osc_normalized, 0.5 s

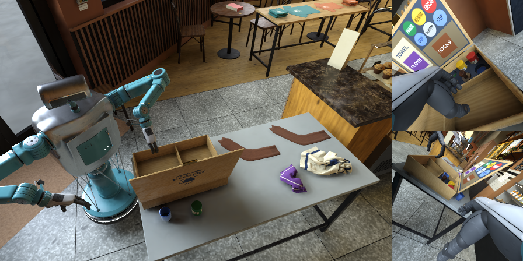R 427 -296 156, 10 9 -99, 72 68 14, 96, tips 15 -12 123, 21 106 124, 4 106 125. L 451 171 158, 0 0 -100, -93 36 0, 40, tips 15 -19 124, 21 -74 125, 4 -74 125. Base. Camera 1190 -359 1162, -44 56 -70, 80 61 -2

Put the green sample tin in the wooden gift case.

[-0.003, 0.000, 0.002, 0.000, 0.000, 0.000, -1.00, 0.000, 0.000, 0.000, 0.000, 0.000, 0.000, 0.000, 0.000, 0.000, 0.000, 0.000, 0.000, 0.000, 0.000, 0.000, 0.17, 0.000, 0.000, 0.000, 0.000, 0.000, 0.000, 0.000, 0.000, 0.000, 0.109, -0.164, 0.093]
